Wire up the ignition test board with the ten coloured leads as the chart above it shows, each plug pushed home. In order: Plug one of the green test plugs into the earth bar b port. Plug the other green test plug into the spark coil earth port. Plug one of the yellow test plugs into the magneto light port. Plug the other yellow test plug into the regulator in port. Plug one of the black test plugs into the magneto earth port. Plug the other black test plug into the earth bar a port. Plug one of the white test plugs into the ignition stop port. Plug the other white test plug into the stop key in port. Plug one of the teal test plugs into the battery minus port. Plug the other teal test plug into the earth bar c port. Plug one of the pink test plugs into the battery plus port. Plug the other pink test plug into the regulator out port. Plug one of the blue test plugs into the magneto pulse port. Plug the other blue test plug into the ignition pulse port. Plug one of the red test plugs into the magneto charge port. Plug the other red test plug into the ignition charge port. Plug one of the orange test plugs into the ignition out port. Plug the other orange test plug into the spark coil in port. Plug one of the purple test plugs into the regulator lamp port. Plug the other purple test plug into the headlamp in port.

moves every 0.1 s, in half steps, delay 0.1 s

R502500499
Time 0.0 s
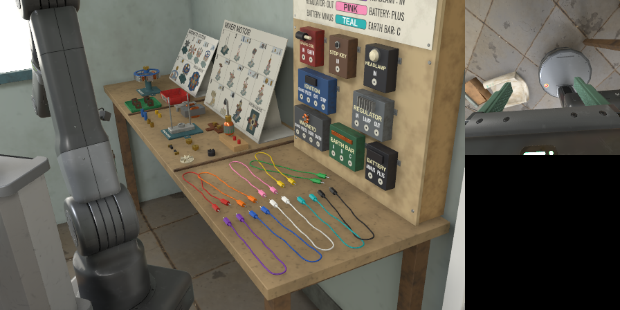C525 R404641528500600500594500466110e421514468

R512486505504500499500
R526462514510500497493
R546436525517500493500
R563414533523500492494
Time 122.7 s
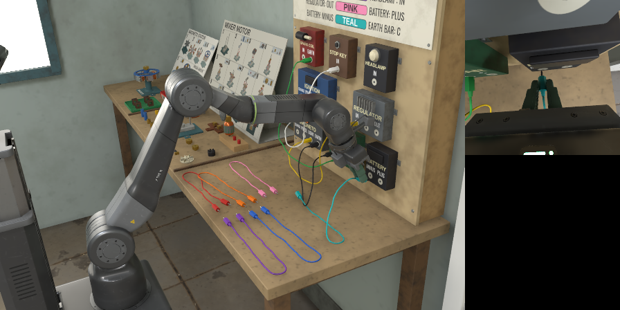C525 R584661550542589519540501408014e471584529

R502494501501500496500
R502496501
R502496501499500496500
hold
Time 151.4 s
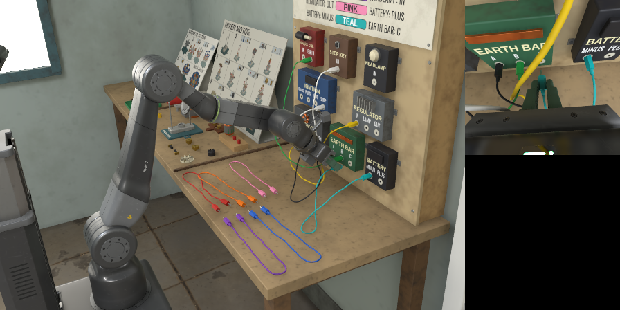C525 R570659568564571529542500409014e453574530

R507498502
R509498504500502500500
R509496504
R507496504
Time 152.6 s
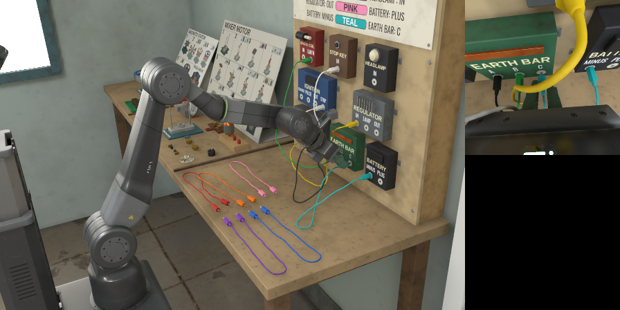C525 R576659571564571528540500408014e457577533

R512500507501500498500
R517500508
R519500509
R521500511503500495500
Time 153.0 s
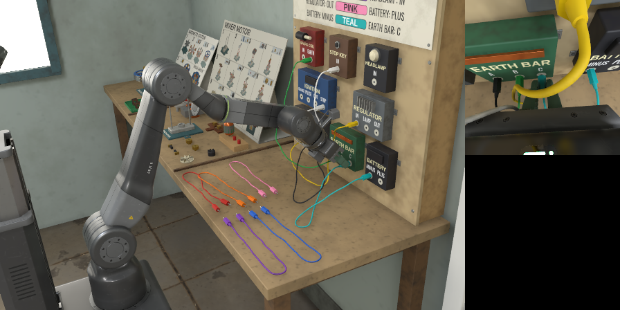C525 R577659571564572528540500408014e458578533

R521500509
R524500512
R526500512
hold
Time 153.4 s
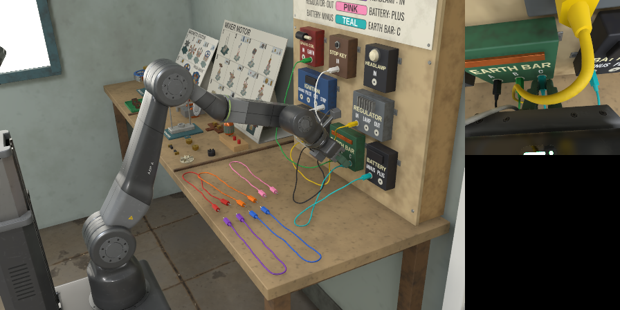C525 R577659572563572528540500408014e459578534

R526500512
R504504501500500500500
hold
hold
R505504503
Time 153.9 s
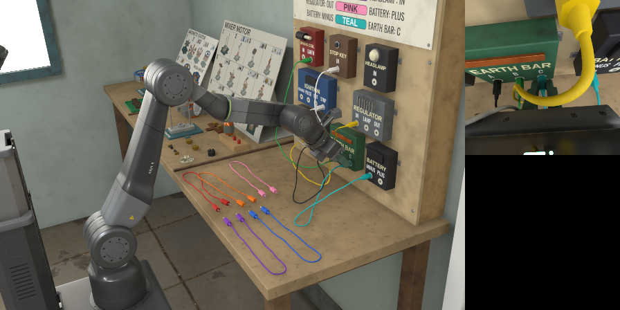C525 R577659572563573528540500408013e459578534

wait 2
R507500504501500496500
R510498506502500493500
R512498505
R514498507
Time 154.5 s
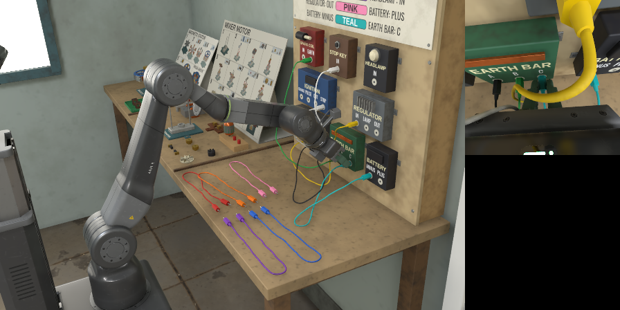C525 R577659572564572528540500408014e459578534

hold
hold
R507498504
R500498500
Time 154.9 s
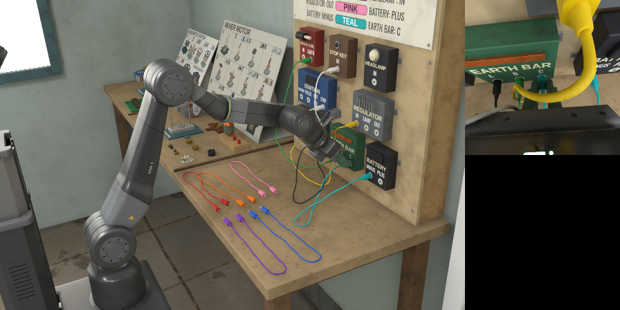C525 R577659572564572528540500408013e459578534

R498498499
R496498499501500498513
R496498499
hold
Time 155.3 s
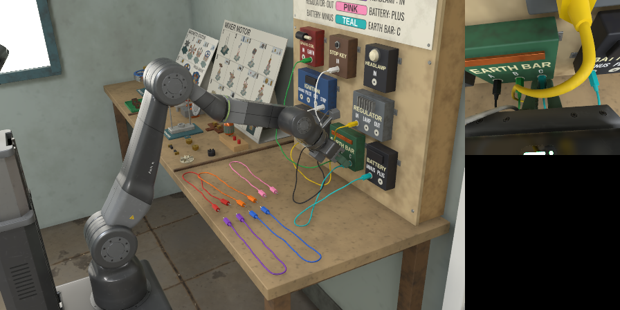C525 R577659572565571528540500408013e458578533

hold
hold
hold
R497496497
R488488493
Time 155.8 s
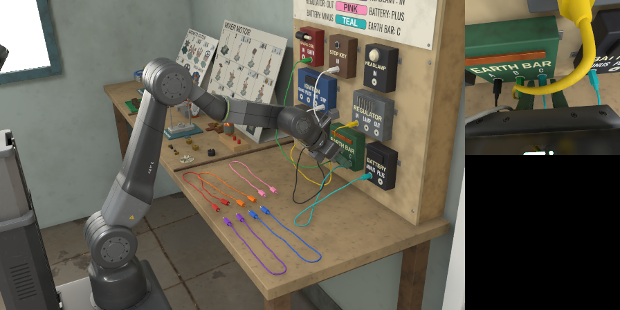C525 R577659572565571528540500408027e458577533

R477478490
R458464482501498502500
R441456474499498504500
R422450465498498507500
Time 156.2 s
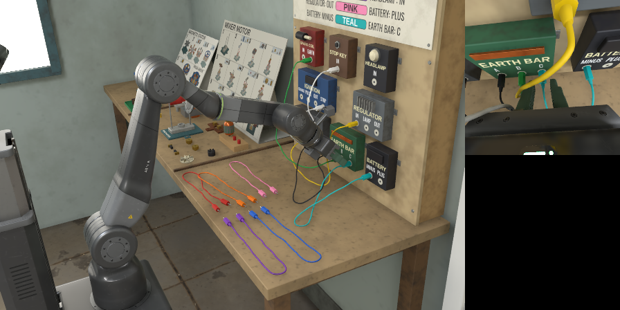C525 R572655569564571529541500409026e452574530

R408452458494498510500
R399460454493502512500
R394474460493508514500
R397502478495522512500
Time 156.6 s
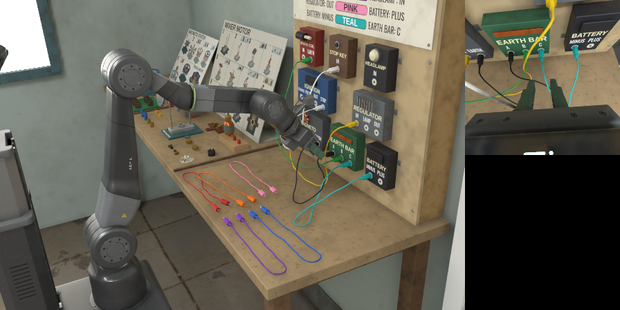C525 R553645561560576527541500409027e434568522

R408530497498538509500
R430550518499546502500
R450558532499548498500
R463560539501548496500
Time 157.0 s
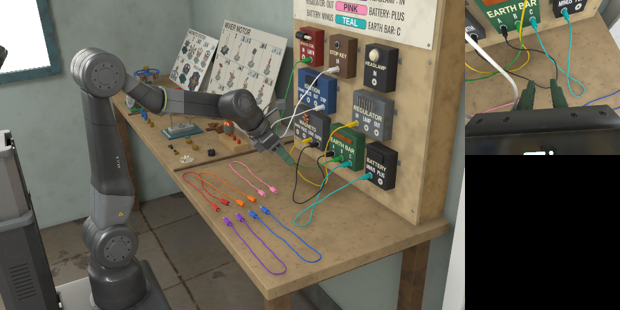C525 R533650559560580510518499402027e423565518

R465558540500550494500
R466550542500550494500
R466542542500550494500
R465532540500550494500
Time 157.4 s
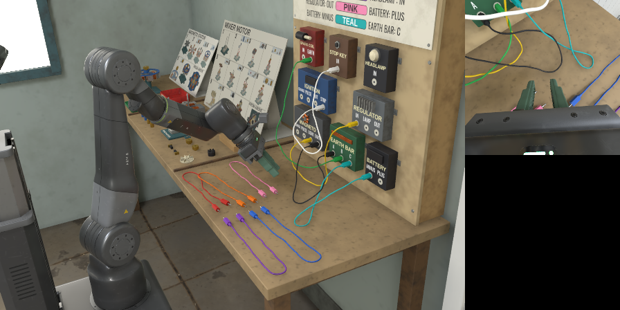C525 R525662568562577487481499402027e429568528

R463528539500550494500
R463520539498550494500
R464516536497550495500
R468514527497550497500
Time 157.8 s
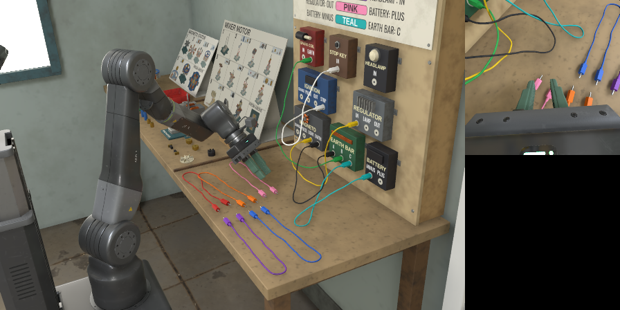C525 R517668578557574463445500416027e434572544

R473514515497550497500
R485516498497544497500
R495518483498538499500
R503514472500530500500
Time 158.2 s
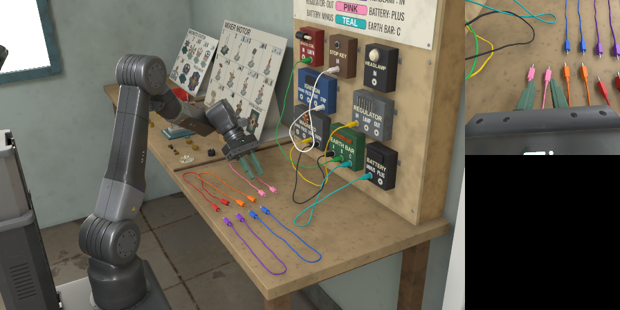C525 R512672581542571443419500441027e439579557

R506512469500520500500
R505504480500510500500
R502500491
hold
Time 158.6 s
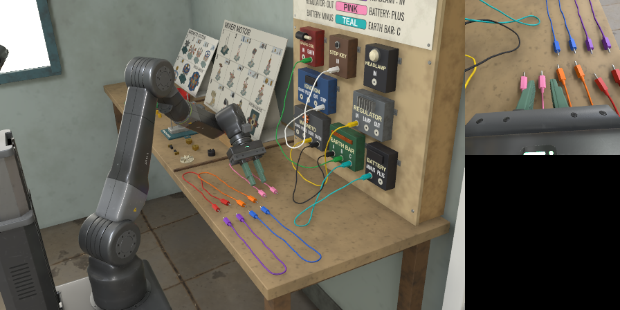C525 R513675576531570436410500456027e443581559

hold
hold
hold
R499500498
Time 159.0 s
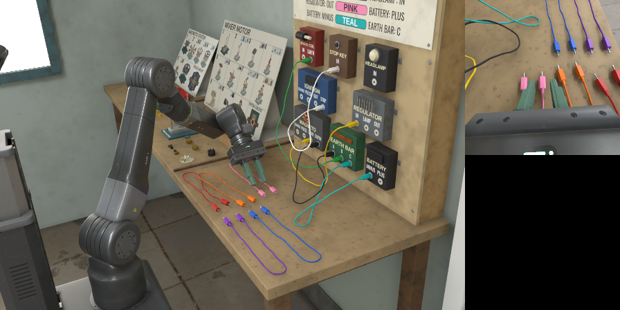C525 R513675576531571436410500456027e443581559

hold
hold
R499498496
hold
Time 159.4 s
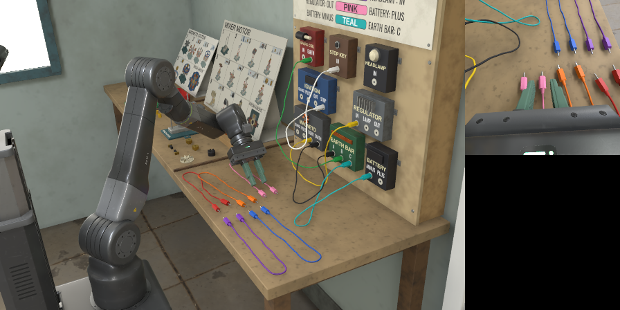C525 R513675576531571436410500456027e443581559

hold
hold
hold
hold
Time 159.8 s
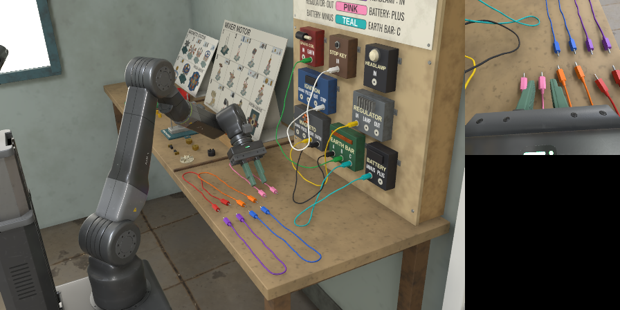C525 R513675576531571436410500456027e443581559

R504514491500502500500
R508528483
R509530485500502500500
R506522490
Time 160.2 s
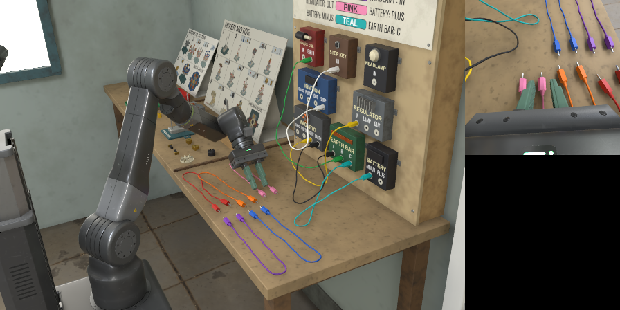C525 R514678574531570436410500456027e445582559

R500512494
hold
hold
R499498498502500499474
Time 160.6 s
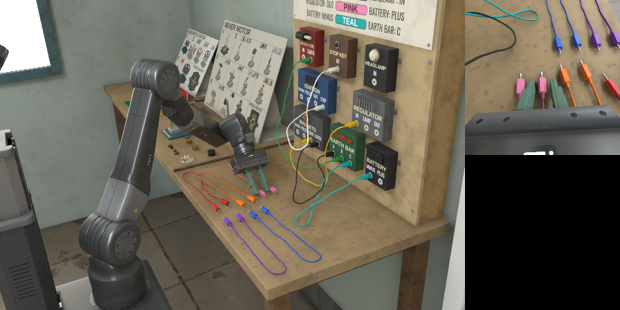C525 R515681573530570436410500457027e446583560

hold
hold
hold
hold
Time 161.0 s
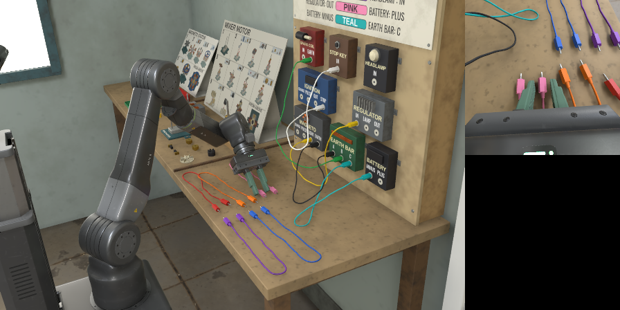C525 R515681573531571436410500457016e446583560

hold
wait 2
R502472493500488500500
R509444485500474500500
R518430466500462500500
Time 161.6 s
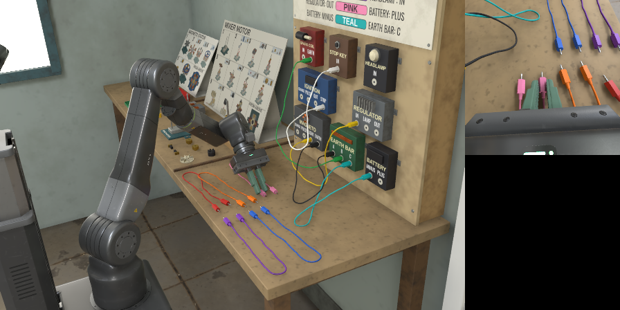C525 R515679573533571437411500454013e445581558

R528434449500452500500
R534444433500446500500
R540454423499446498500
R546462424499446498500
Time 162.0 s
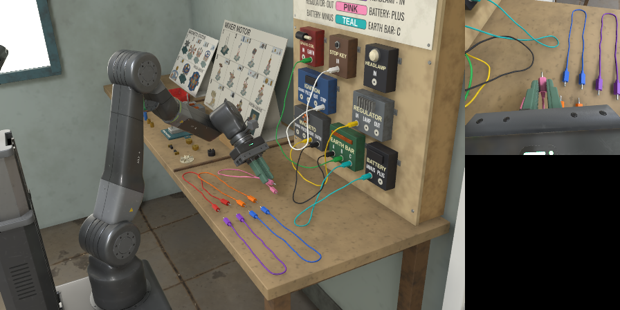C525 R521665563552571452432500426013e436572540

R555466425500446500500
R566468431500448500500
R575468439500448500500
R578470450500454500500
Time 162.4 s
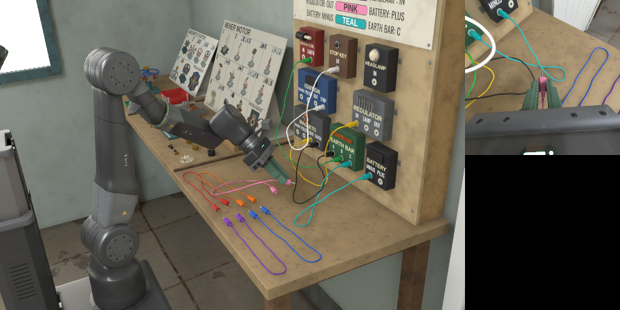C525 R533658547566571477467500406013e428567522

R576472459499460498500
R574478468499462498500
R573482472500466500500
R573488479500468500500
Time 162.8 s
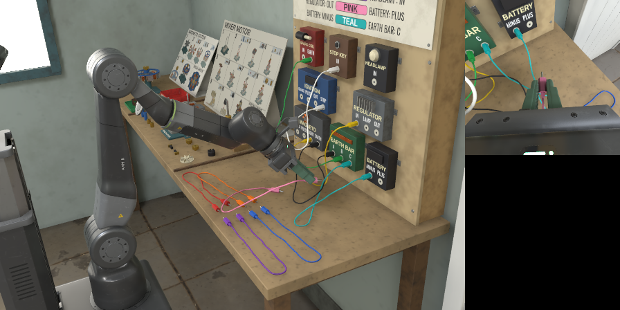C525 R549652537571571500500500400013e431567518

R579498487500466500500
R588508495500464500500
R590520503500466500500
R580528514499470498500
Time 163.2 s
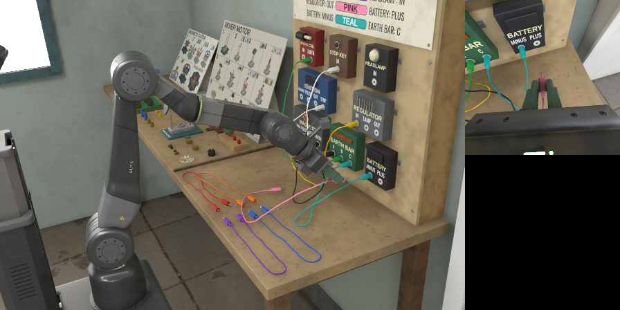C525 R568652534568571518525501403013e444570519

R563530519499478498500
R544526517500486500500
R526518512500492500500
hold
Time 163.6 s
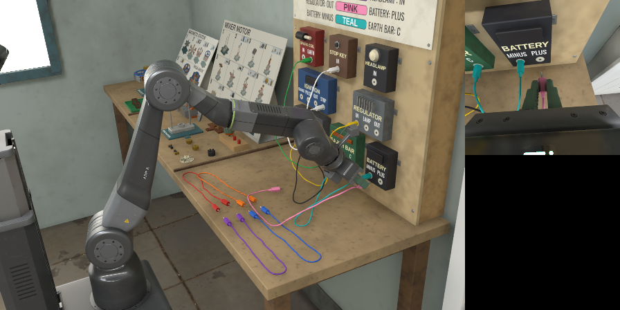C525 R583658537564571529541500409013e460576520

hold
hold
hold
hold
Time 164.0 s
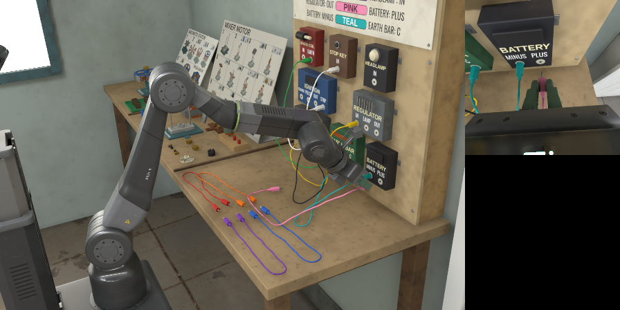C525 R584659537564571530542500409013e462577520

hold
R497498503
hold
hold
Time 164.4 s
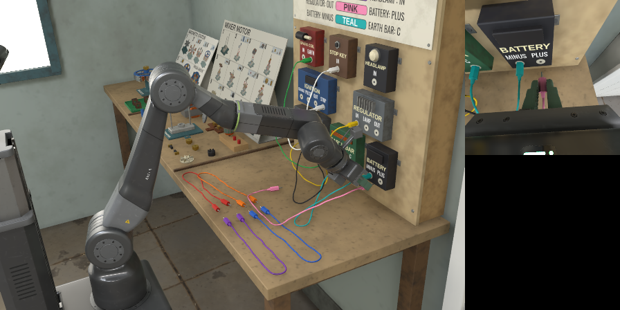C525 R584659538564571530542500409013e462577520

hold
hold
hold
hold
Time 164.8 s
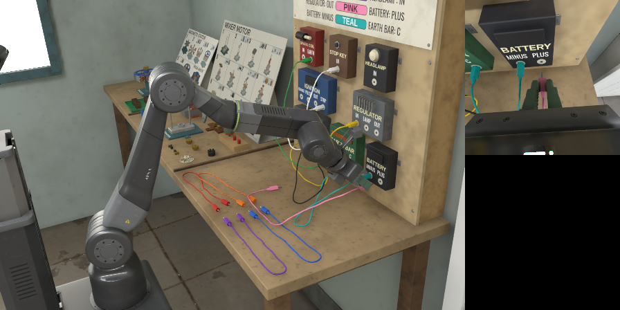C525 R584659538564571530542500409013e462577520

hold
hold
hold
hold
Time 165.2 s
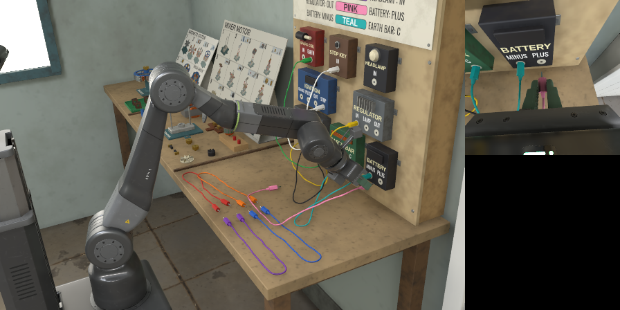C525 R584659538564571530542500409013e462577520

hold
hold
hold
hold
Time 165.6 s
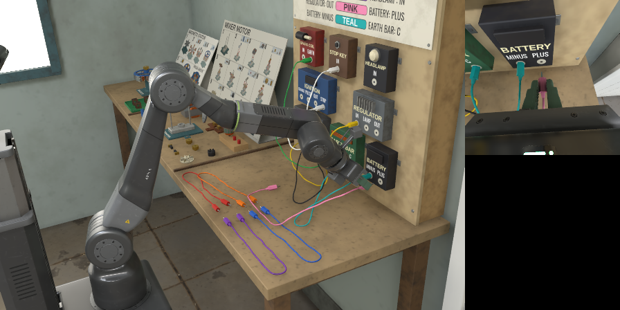C525 R584659538564571530542500409013e462577520

hold
hold
hold
hold
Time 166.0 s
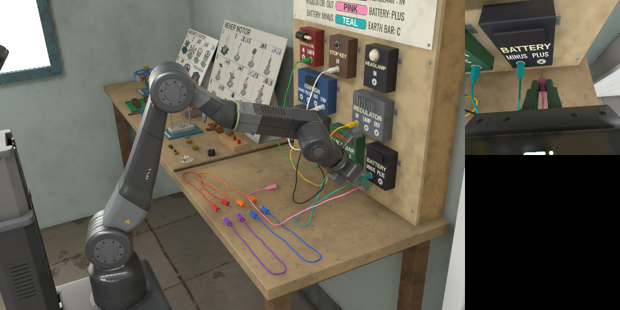C525 R584659538564571530542500409013e462577520

hold
hold
hold
hold
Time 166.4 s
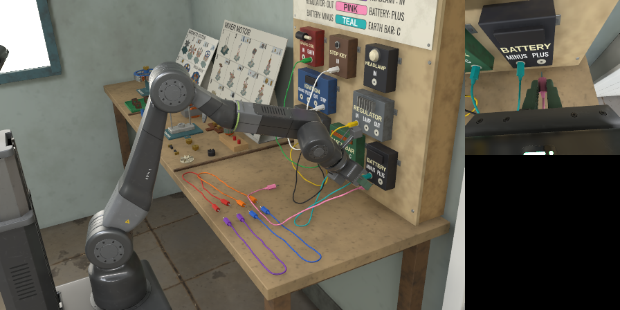C525 R584659538564571530542500409013e462577520

hold
hold
hold
R502498501
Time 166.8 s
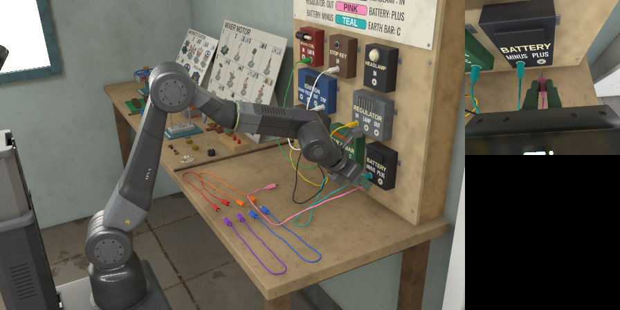C525 R584659538564571530542500409013e462577520

R507498504
R510498506
R509498504
R507498504
